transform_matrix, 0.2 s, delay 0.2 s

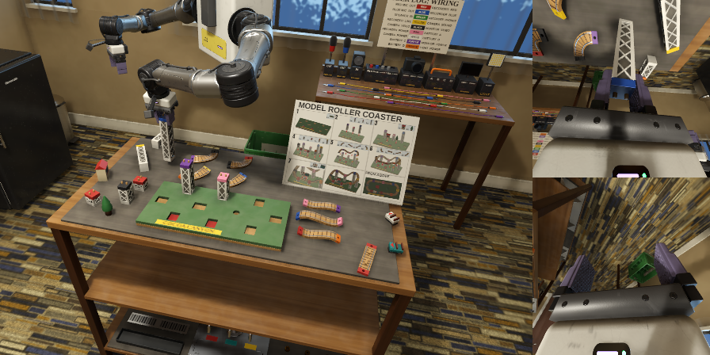R 386 -340 208, 0 0 -100, 0 -100 0, 94. L 382 200 197, -16 -13 -98, 62 -78 0, 30. Base. Camera 754 1316 782, -48 -65 -58, -83 56 6
right matrix: 1.000 0.001 0.001 0.386 0.001 -1.000 0.000 -0.340 0.001 0.000 -1.000 0.208; gripper: 0.094
left matrix: 0.767 0.621 -0.163 0.382 0.607 -0.784 -0.131 0.200 -0.209 0.001 -0.978 0.197; gripper: 0.030
base: 0.000 0.000 0.000

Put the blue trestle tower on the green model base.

right matrix: 1.000 0.001 0.000 0.385 0.001 -1.000 0.000 -0.340 0.000 0.000 -1.000 0.207
left matrix: 0.751 0.641 -0.158 0.345 0.626 -0.768 -0.136 0.293 -0.208 0.003 -0.978 0.236; gripper: 0.000
